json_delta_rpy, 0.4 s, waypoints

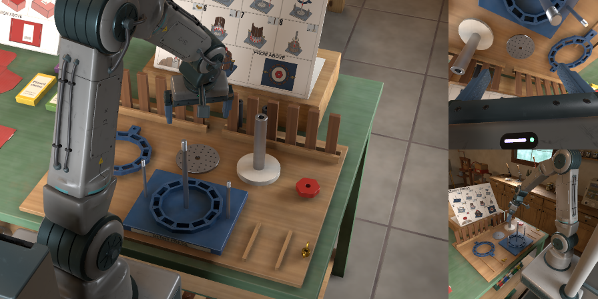R 504 -33 233, 29 17 -94, -50 87 0, 110. Base. Camera -614 -482 1186, 71 25 -66, 33 -94 1

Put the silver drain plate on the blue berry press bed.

{"arm": {"position": {"x": 78.0, "y": 30.7, "z": -140.6}, "rotation": {"roll": 8.2, "pitch": -14.4, "yaw": 22.5}}, "base": {"forward": -0.1, "left": 0.0, "turn_left": 0.0}}
